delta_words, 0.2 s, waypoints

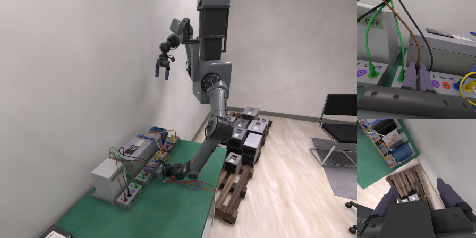R -135 334 1400, -16 98 -8, -74 -7 67, 94. L -202 728 828, -90 22 38, 39 0 92, 10. Base. Camera 817, -1 45 90, 100 2 0

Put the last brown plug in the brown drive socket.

R right 0 L right 0 tipaway 0 close 10 B500500500
